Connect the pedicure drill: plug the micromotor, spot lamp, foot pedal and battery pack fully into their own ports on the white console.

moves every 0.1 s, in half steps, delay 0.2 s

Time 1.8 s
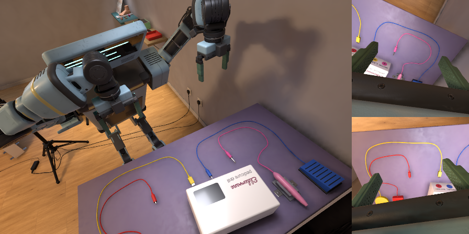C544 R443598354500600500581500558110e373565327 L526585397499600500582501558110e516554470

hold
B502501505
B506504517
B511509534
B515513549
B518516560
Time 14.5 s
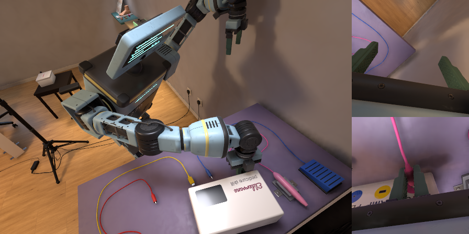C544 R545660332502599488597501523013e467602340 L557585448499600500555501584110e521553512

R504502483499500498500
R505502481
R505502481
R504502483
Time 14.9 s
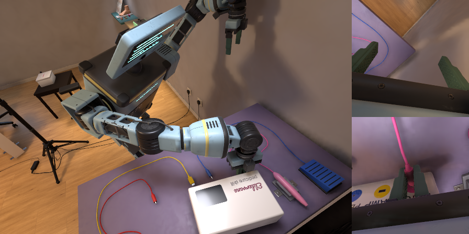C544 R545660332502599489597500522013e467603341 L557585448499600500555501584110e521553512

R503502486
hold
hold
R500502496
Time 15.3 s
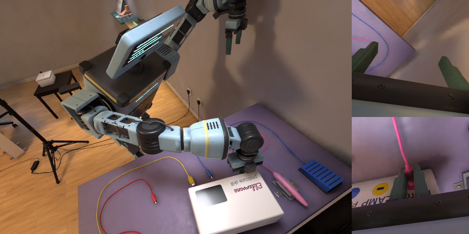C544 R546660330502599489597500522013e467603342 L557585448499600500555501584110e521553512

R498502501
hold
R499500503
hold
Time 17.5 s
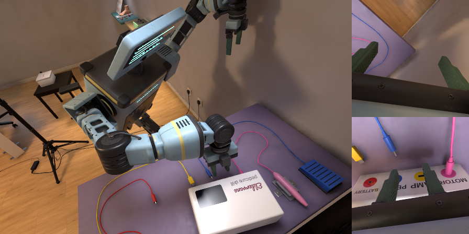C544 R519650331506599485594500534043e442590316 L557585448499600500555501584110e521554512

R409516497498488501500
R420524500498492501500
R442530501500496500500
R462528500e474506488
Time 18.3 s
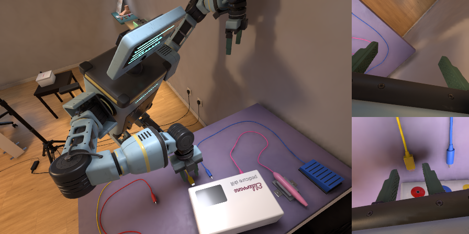C544 R495657331508598484591500542043e422591305 L557585448499600500555501584110e521554512

R502516499
R501532497
R499540498
R499534498
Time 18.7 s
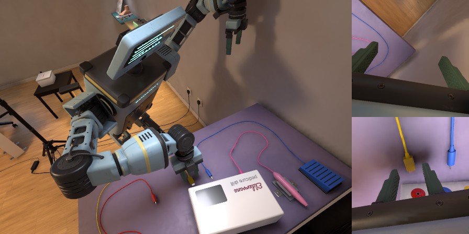C544 R495660330507599484591500542043e423592304 L557585448499600500555501584110e521554512

R500520500
hold
hold
hold
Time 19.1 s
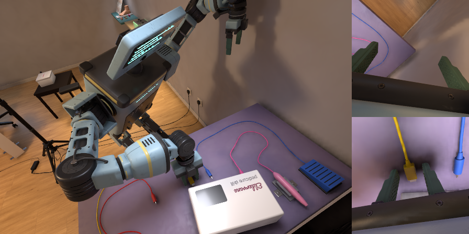C544 R495665330507599484591500542043e423595304 L557585448499600500555501584110e521554512

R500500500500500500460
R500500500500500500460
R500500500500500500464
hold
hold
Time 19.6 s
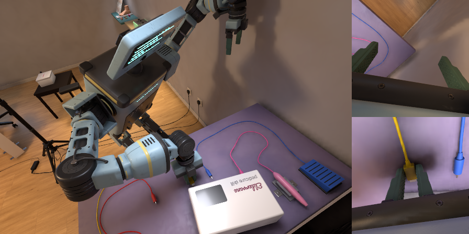C544 R495665330507599484591500542017e423595304 L557585448499600500555501584110e521554512

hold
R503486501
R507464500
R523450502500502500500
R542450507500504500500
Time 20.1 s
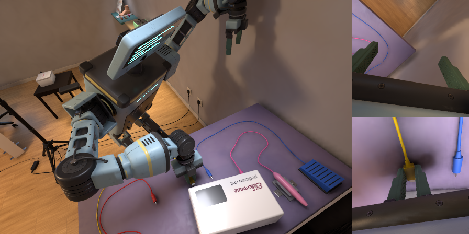C544 R496662330507598484591500542017e423593304 L557585448499600500555501584110e521554512

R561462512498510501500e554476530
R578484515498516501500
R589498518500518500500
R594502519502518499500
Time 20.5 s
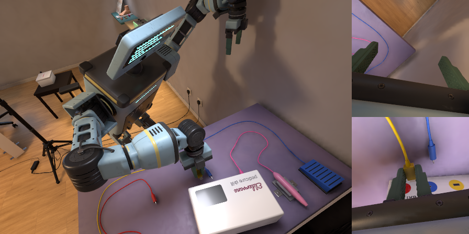C544 R508654333505598483594501535017e434589311 L557585448499600500555501584110e521553512

R587504512499516498500
R574510501499514498500
R552514489499510498500
R526518474
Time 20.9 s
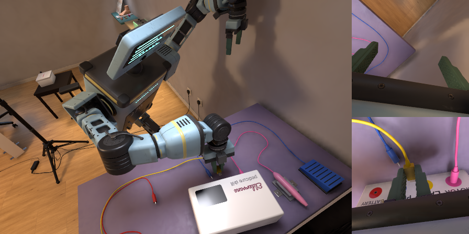C544 R526655335503599483597501523017e451593322 L557585448499600500555501584110e521554512

R509516473
R502508485
hold
hold
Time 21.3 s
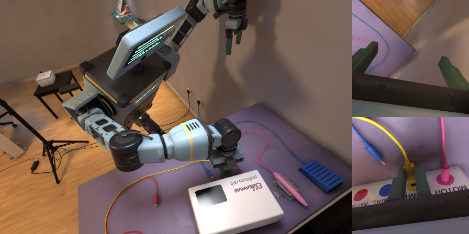C544 R530658331504598483598500521017e453595323 L557585448499600500555501584110e521554512

R502500496
R502500492502498499500
R501500490
R500500493
R501500494
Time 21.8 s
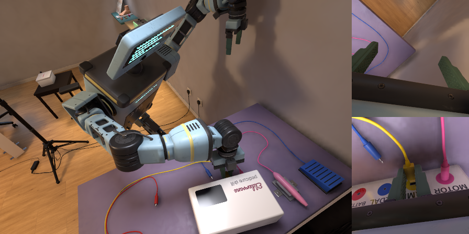C544 R530658330504599484598500522017e452596323 L557585448499600500555501584110e521554512

R502500492
R503500489
R503500486
R503500482
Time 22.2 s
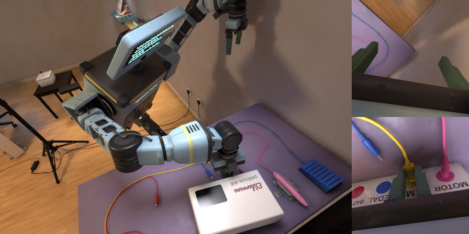C544 R531658329504599484597500523017e452596323 L557585448499600500555501584110e521554512

R505500478
hold
hold
R501502490
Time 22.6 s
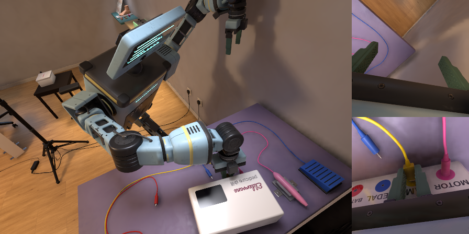C544 R531657328504599485597500523017e453596323 L557585448499600500555501584110e521554512

R500500500
hold
hold
hold
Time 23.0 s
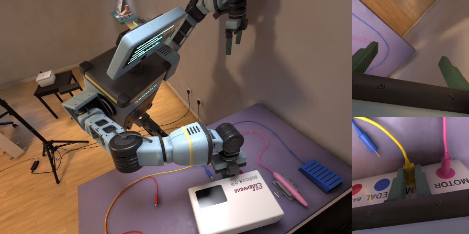C544 R531658327504599484597499522017e452596323 L557585448499600500555501584110e521554512

R498500508
R497500514
hold
R498500508
R501500502
